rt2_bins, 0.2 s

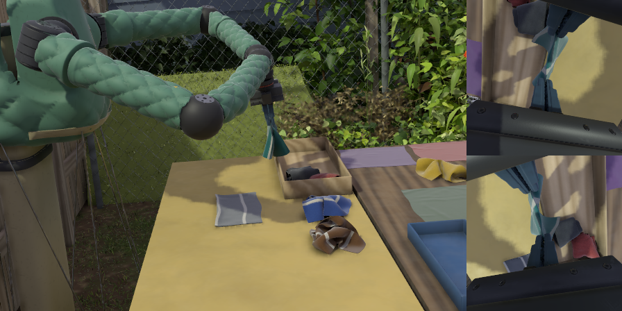R 719 42 208, 10 14 -98, 99 5 11, 3. L 713 134 208, 12 -13 -98, -99 -5 -12, 2. Base. Camera 717 -2038 679, -6 96 -27, 100 4 -8

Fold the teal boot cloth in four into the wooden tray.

0 148 135 129 128 128 128 241 150 135 128 129 127 128 255 128 128 128
